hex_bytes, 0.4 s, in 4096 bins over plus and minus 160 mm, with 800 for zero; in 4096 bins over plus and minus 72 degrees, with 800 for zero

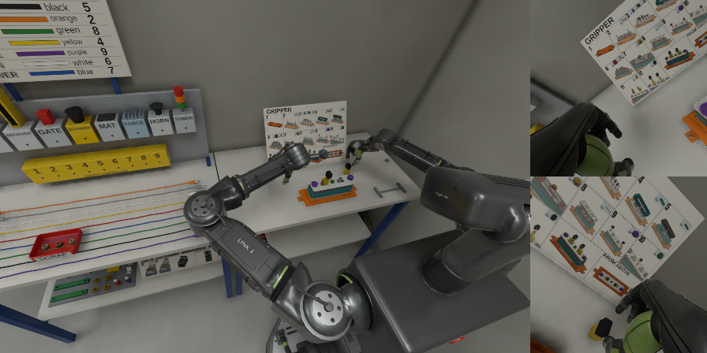R 452 721 818, 2 100 0, -26 1 96, 22, tips 15 21 124, 15 73 125, 6 44 74, -10 40 66, -22 39 59. L 108 637 608, 1 100 0, 28 0 -96, 19, tips 16 -23 124, 15 -71 126, 7 -43 74, -10 -40 66, -21 -40 59. Base. Camera 815, 5 72 69, 100 -7 0

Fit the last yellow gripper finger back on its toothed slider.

7FC802803800800800C608008008008008008008008008008008008008008008007B27FF802800800800CB6800800800800800800800800800800800800800800800800800800
